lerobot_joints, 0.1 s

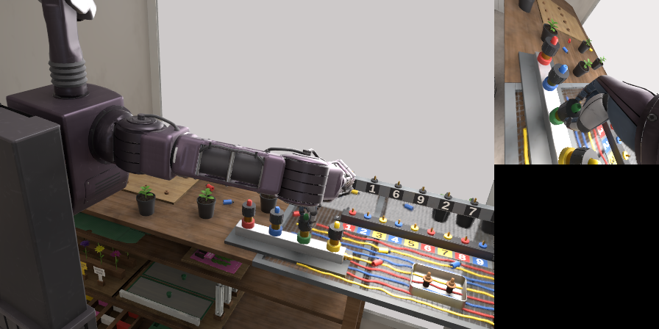R joints 84 77 -107 86 125 -44 -63, 456 -364 115, -1 -1 -100, 61 79 -1, 19, tips 12 17 104, 12 60 105, 6 37 59, -8 34 52, -17 33 47. Torso joints 756. Base. Camera -483 -734 773, 77 46 -45, 53 -84 5
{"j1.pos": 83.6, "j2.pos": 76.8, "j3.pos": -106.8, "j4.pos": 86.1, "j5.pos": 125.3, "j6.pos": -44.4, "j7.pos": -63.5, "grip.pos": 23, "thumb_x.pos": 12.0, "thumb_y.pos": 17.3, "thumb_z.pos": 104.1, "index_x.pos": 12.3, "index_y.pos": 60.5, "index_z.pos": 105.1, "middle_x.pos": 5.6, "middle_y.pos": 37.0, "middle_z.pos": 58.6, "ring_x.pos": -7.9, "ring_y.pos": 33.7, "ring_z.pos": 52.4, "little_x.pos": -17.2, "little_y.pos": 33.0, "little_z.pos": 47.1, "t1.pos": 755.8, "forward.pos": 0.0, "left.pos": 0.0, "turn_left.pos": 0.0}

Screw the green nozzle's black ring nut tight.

{"j1.pos": 86.6, "j2.pos": 80.9, "j3.pos": -110.9, "j4.pos": 96.2, "j5.pos": 105.0, "j6.pos": -31.8, "j7.pos": -29.4, "grip.pos": 5, "thumb_x.pos": 14.0, "thumb_y.pos": 32.3, "thumb_z.pos": 100.4, "index_x.pos": 13.9, "index_y.pos": 45.1, "index_z.pos": 101.3, "middle_x.pos": 5.6, "middle_y.pos": 37.0, "middle_z.pos": 57.0, "ring_x.pos": -7.9, "ring_y.pos": 33.7, "ring_z.pos": 51.0, "little_x.pos": -17.2, "little_y.pos": 32.9, "little_z.pos": 45.7, "t1.pos": 755.8, "forward.pos": 0.0, "left.pos": 0.0, "turn_left.pos": 0.0}
